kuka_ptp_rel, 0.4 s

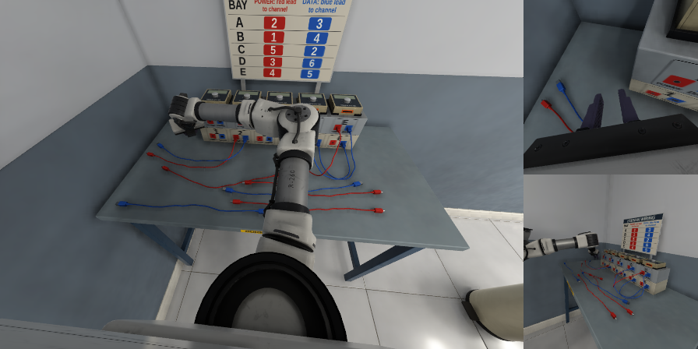R joints 13 101 -97 90 -111 57 56, 838 364 92, 55 33 -77, 52 -86 1, 28. Torso joints 606. Base. Head 5 50. Camera 247 7 543, 64 6 -76, 9 -100 0

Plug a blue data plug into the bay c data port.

PTP_REL {A1 -11.72, A2 -3.43, A3 0.46, A4 -12.66, A5 3.61, A6 -3.17, A7 -11.91}
